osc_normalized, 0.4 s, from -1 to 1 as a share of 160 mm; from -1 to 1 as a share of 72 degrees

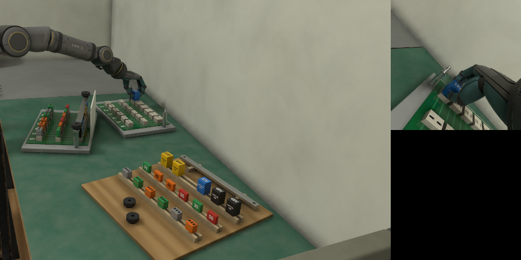R 725 223 54, 21 4 -98, 97 11 22, 16, tips 11 27 104, 20 55 105, 5 56 105. Base. Camera 186 -1225 590, 45 80 -39, 89 -45 11

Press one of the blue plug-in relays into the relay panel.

[0.006, 0.002, 0.105, 0.000, 0.000, 0.000, 0.97, -0.004, -0.044, 0.027, 0.006, 0.027, 0.013, 0.002, 0.022, 0.008, 0.000, 0.000, 0.000]
